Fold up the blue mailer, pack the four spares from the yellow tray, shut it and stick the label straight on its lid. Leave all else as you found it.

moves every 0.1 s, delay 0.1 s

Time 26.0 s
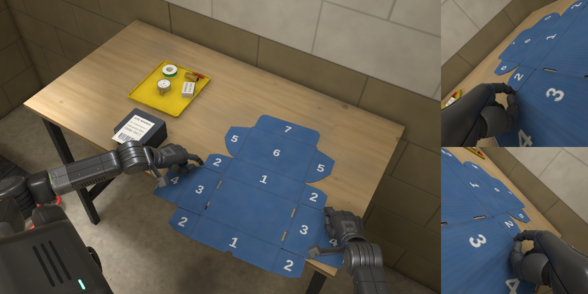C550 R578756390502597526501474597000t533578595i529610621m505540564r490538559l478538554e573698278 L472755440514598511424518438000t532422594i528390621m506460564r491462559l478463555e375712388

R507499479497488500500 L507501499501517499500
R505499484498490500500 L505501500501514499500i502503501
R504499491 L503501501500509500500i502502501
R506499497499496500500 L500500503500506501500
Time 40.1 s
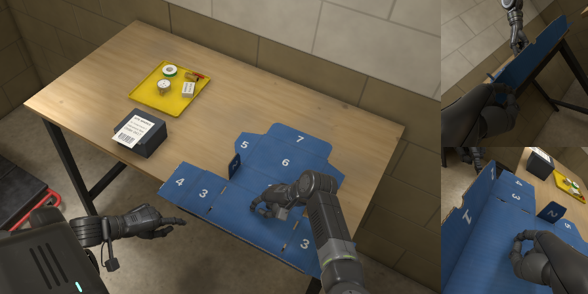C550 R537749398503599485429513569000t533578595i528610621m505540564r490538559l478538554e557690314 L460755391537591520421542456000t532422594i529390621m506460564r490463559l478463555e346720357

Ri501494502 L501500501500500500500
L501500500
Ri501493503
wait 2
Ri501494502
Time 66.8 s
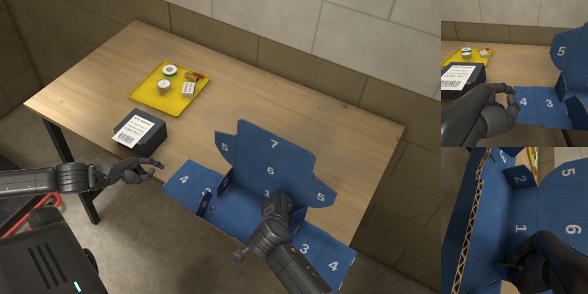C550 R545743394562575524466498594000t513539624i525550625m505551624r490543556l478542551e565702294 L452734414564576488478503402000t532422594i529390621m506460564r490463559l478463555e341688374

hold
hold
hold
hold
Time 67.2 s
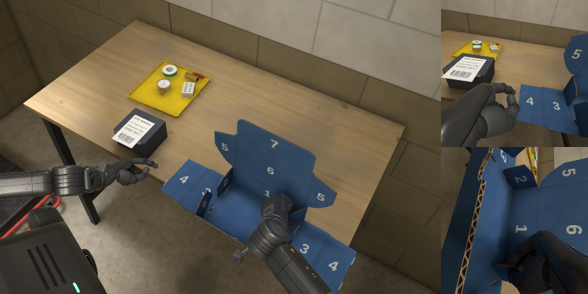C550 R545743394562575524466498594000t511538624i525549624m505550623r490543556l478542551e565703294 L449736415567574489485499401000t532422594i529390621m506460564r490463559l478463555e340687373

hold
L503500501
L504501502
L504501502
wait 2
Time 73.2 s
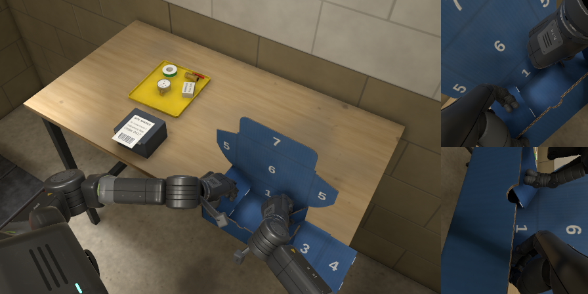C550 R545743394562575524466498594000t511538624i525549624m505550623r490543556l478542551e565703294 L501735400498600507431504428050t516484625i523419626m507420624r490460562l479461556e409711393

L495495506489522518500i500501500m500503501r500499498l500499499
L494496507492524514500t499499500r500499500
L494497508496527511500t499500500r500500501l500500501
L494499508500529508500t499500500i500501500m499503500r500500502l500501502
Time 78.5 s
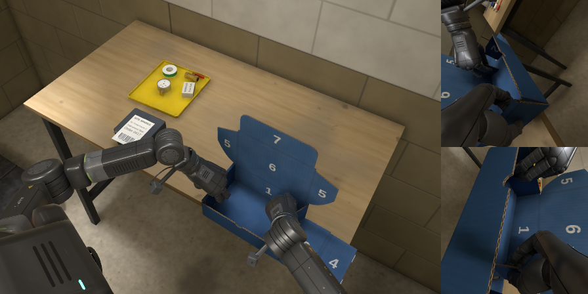C550 R547742393552581528451501587000t512538624i524551625m506552624r490543556l478542551e569699291 L495743414513594533415493552007t518458622i523435624m506436626r490459561l479460556e397706396

R511499490492475510500 L496513499l500500498
R511499492492475510500i499496498 L496515498t502494498r499499498l500499498
R509499494493480508500m499496498 L495518498t498496499m500506498r499499498l500499498
R507499496495485506500t503511496 L494520497l500499498
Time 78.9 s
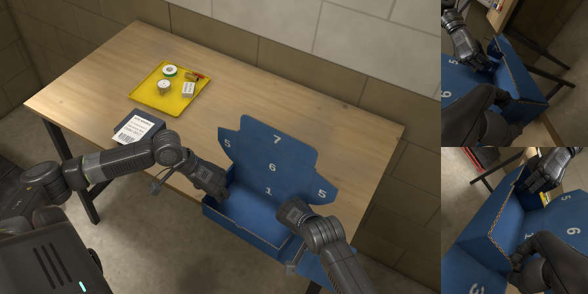C550 R551742390531589533425501566000t512538624i523550625m507552624r490543556l478542551e573691285 L496743414515593533415495552008t518459622i523435624m506437625r490456558l479460553e396707395

R503500499497492503500t503510497i499497499 Lr500501499
R500500500 Lr500501499l500499499
R498500500499499500500
hold
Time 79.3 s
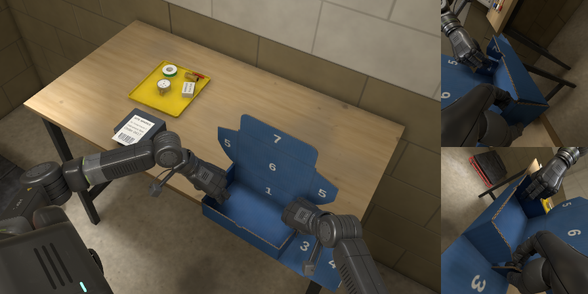C550 R552742389524591533419500558000t512538624i523550625m506552624r490543556l478542551e573690286 L496744414515593533415495552008t516461623i523435624m506440624r489456556l478458551e396707395

hold
hold
hold
Rt501505498i500499499m500497499 Lt501486495i499504499m499506498r500502501
Rt500501500i500499500m500499500 Lt502475489i499510497m499511495l501501501
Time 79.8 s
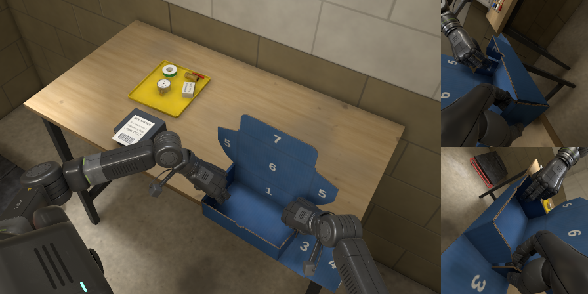C550 R552742389524591533418500558000t512538624i523550625m506552624r490543556l478542551e573690286 L496744414515593533415495552008t516461623i523435624m506440624r489456556l478458551e396707395

Rt500499500i500501500m500501500 Lt504469484i499513496m499514493
Rt500499500i500502500m500502500 Li499509497r500501500
R499500501t501498500i500503500m500503500 Lt504469484i499509497m499515493l500499499
Rt501497500i500504500m500503500
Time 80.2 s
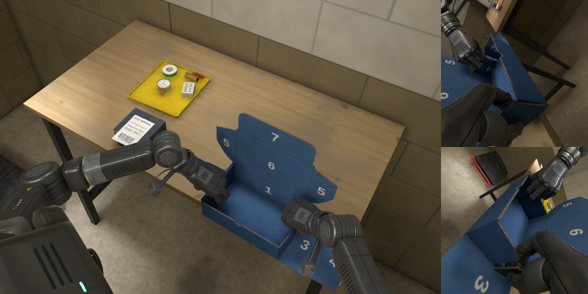C550 R552742389524591533418501558002t511536624i523552625m506554624r490543556l478542551e573690286 L496744414515593533415495552004t516459623i523440623m506440624r489456556l478459552e396707395

Rt502493500i500511500m500508500r500499502l500499501
Rt502488500i500515501m500513501r500498506l501498505
Rt502485500i500517501m500517501r500498504l500499504
Rt502483500i500519500m500519501r500497504l501498504
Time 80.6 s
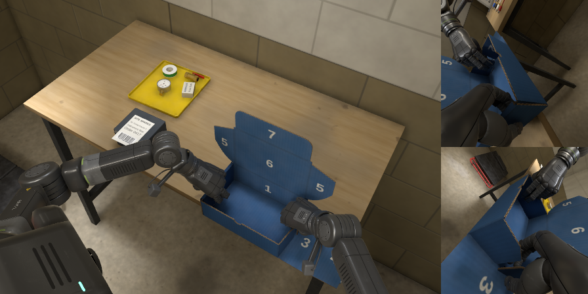C550 R552742389524591533419501558023t513527624i523565625m506565625r490542559l478540554e573690286 L495744414515593533415495552004t515459623i523440623m505440624r489456555l478458551e395707395

Rm500514500r500498504l500499504
Rr500498505l501499504
Ri501503500r500500504
Rr500501504
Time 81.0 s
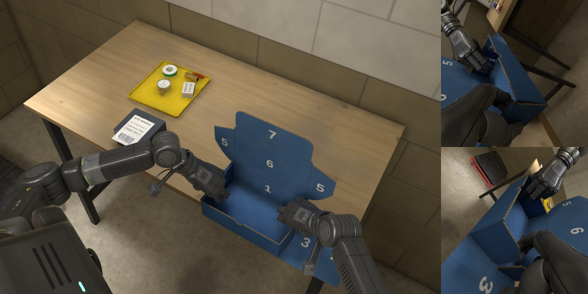C550 R552742389524591533419501558053t515513624i523580625m506581625r490539564l479539558e573690286 L495744414515593533415495552004t515459623i523440623m505440624r489456555l478458551e395707395

Ri500501500r500501504l500500501
Rr500501504
hold
Rr500501501 L496514498
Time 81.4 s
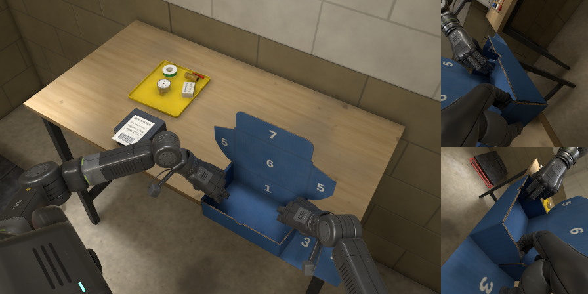C550 R552742389524591533419501558054t515512624i523581625m506581625r490540568l479539560e573690286 L495744414515593533415495552004t515459623i523440623m505441624r489456555l478458551e395707395

R499499500 L497511498
R499497500 L498507498
R497491497r499500499 L500503499
R494479493r500500498e505486493 L501500499
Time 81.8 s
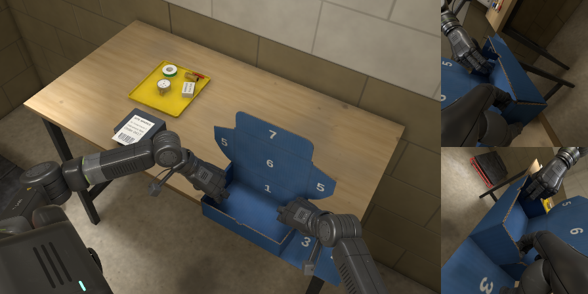C550 R552742389524591533419501558054t515512624i523581625m506581625r490541569l479539560e573690286 L495744414514593533415494552004t515459623i523440623m505440624r489456556l478458551e396707395

R492472489500502501500r500500498 L501498499
R493471486501506504500
R496476484501511509500r500499499 L499498499
R500481483501516514500 L497499499t502471484i498512495m500515492
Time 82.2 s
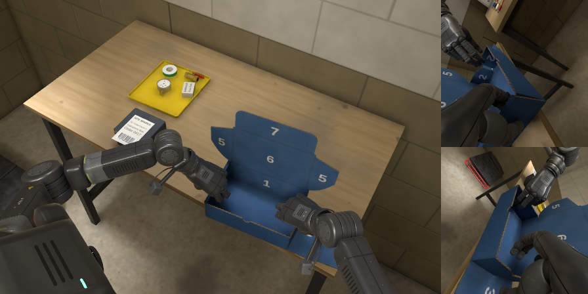C550 R549732385523592532422498562054t515512624i523581625m506581625r490541567l479539560e575685282 L496744414513594532415494552003t517458623i523438624m505440625r489457556l478458551e396707395

R502487482501521517500 L494499501
R503490481502524520500 L491499502
R504491481502526521500 L488499504500499500500e490496501
R505493481502527522500 L486499505t501472485i499513495
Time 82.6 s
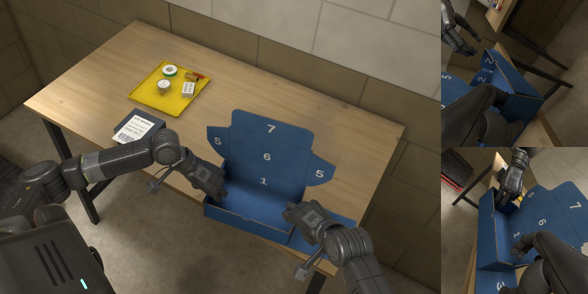C550 R550727378509595530445480581054t515512624i523581625m506581625r490540566l479539560e577684271 L493744415513594532415494552003t517457623i522437624m504440625r490457556l478458551e395707395

R505493481502527522500 L485499505500498500500
R504493481502527522500 L483499505
R504494480501527522500 L483499505
R504498479501527522500 L484499506500499499500t500473485
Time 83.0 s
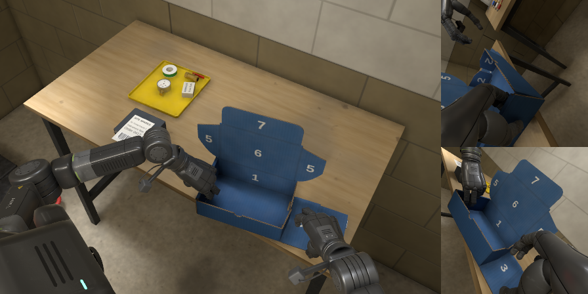C550 R552724370492594532486467593054t515512624i523581625m506581625r490540566l479539560e578685258 L488744417512594532414494550003t517457623i522437624m504440625r490457556l478458551e390705395

R505501480501526522500 L486499505
R505506479500526522500 L487499504500498500500
R506509479499527523500 L490500503
R506513478499527523500 L494502502500500500500
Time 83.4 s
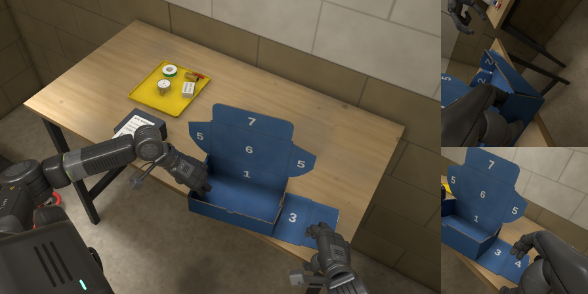C550 R553726363477590538529469591054t515512624i523581625m506581625r490540566l479539560e576686247 L482744419512594532413494549003t517457623i522437624m504441625r490457556l478458551e385705394

R506515478499526523500 L497505501
R505517477499526523500 L499508500500501500500t499473486
R505517478498526523500 L499510500
R505518479498526522500 L499511500
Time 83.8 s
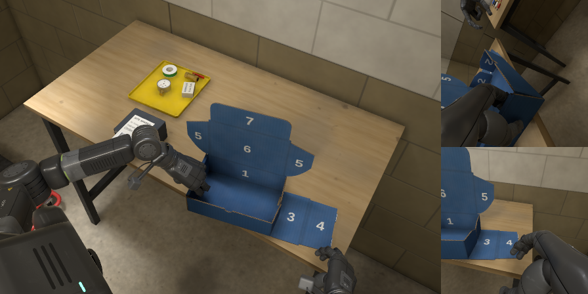C550 R555731354466581547566485574054t515512624i523581625m506581625r490540566l479539560e574688238 L482744420513594533413495550003t517457623i522438624m504441624r489457556l478458551e384705394

R505515484499521518500
R502509491499512511500 L499511500499501501500
Lt503471484i499511496
hold
